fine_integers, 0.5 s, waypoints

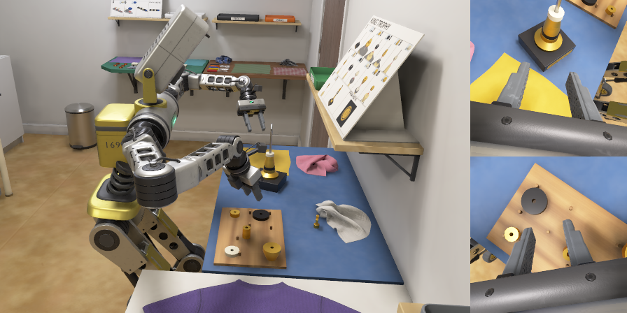R 365 -192 134, 36 34 -87, 69 -73 0, 36. L 400 274 174, 23 -73 -64, -96 -29 0, 47. Base. Camera 284 -1310 751, 2 91 -41, 100 -1 2
36549,-19231,13413,-26626,-10550,-7060,3607,40011,27375,17387,19837,-14674,9253,4694,0,0,0

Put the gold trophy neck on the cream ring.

35014,-23477,7879,-23779,-14717,-6410,3607,40009,27374,17381,19840,-14673,9255,4694,-4,-1,-1
